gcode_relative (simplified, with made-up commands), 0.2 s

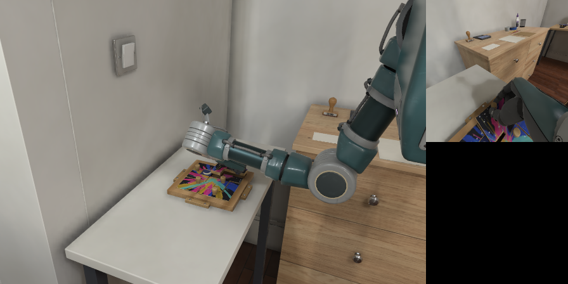R 460 -322 50, 29 -55 -79, -89 -46 0, 3, tips 17 35 124, 16 59 125, 7 45 63, -10 43 56, -22 42 51. Base. Camera 167 529 550, 35 -83 -43, -92 -40 3

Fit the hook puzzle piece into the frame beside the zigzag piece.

G91 G1 X1.7 Y1.9 Z-1.6 A-0.2 B-0.8 C-1.0 S0.0
